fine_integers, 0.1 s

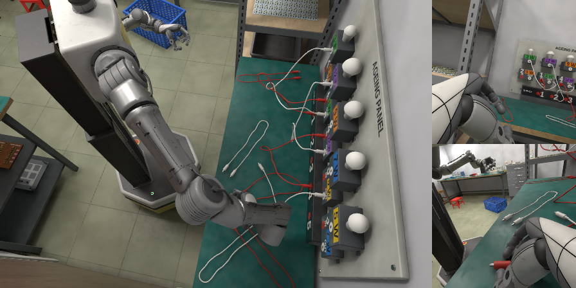R 269 -560 804, -58 33 -74, 49 87 0, 10, tips 17 32 122, 18 70 123, 7 47 80, -11 43 71. L 359 186 940, 17 -84 -52, -90 8 -42, 11, tips 17 -32 122, 18 -70 124, 7 -47 80, -11 -44 71. Base. Camera 143 -787 1868, 15 42 -90, 92 -38 -2
26943,-56038,80416,-6152,-23403,-2358,987,1669,3213,12170,1833,6956,12323,687,4685,7999,-1101,4313,7117,35949,18599,93971,14254,-19726,12474,1086,1655,-3157,12220,1777,-7019,12395,710,-4706,7958,-1078,-4388,7094,0,0,0

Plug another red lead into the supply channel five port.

27010,-56104,80220,-6158,-23383,-2348,693,1669,3516,12268,1832,6606,12423,616,4686,8017,-1100,4312,7126,35952,18588,93989,14259,-19726,12460,1114,1608,-3179,12216,1789,-7048,12299,707,-4717,7980,-1081,-4400,7083,0,-1,1
